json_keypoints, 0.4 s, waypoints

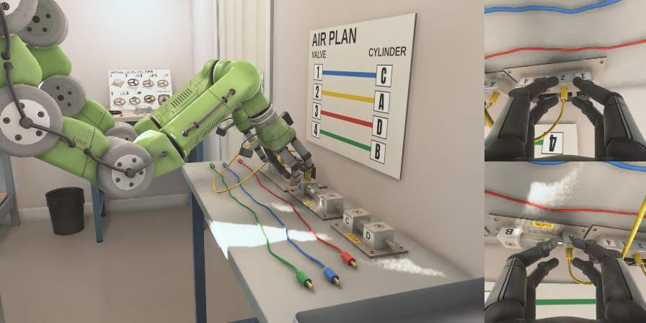R 628 -4 71, 55 9 -83, -19 98 -2, 21, tips 18 -18 146, 18 19 146, -18 19 147, -18 -19 147. L 627 192 72, 52 -9 -85, 18 98 1, 20, tips 18 18 147, 18 -18 146, -18 -19 147, -18 19 147. Base. Camera 253 -830 321, 27 93 -24, 96 -28 -1
{"right": {"points": [561.7, -15.5, 170.8, 632.0, -24.3, 71.8, 624.2, 15.9, 71.2], "thumb": [18.4, -18.4, 146.2], "index": [18.4, 18.6, 146.3], "middle": [-18.4, 18.6, 146.6], "ring": [-18.4, -19.0, 146.9]}, "left": {"points": [565.1, 202.8, 174.0, 631.2, 211.6, 72.2, 623.7, 172.0, 72.0], "thumb": [18.4, 18.5, 146.6], "index": [18.4, -17.8, 146.4], "middle": [-18.4, -18.6, 146.6], "ring": [-18.4, 18.7, 146.8]}, "base": [0.0, 0.0, 0.000]}

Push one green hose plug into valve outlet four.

{"right": {"points": [512.5, -84.5, 203.8, 567.6, -104.7, 97.2, 553.3, -66.7, 90.5], "thumb": [18.4, -18.3, 146.2], "index": [18.4, 18.4, 146.3], "middle": [-18.4, 18.1, 146.4], "ring": [-18.4, -18.6, 146.8]}, "left": {"points": [514.7, 229.3, 209.7, 563.3, 253.3, 100.7, 547.5, 216.9, 93.2], "thumb": [18.4, 18.3, 146.6], "index": [18.4, -17.7, 146.4], "middle": [-18.4, -18.8, 146.6], "ring": [-18.4, 18.3, 146.8]}, "base": [0.0, 0.2, 0.000]}
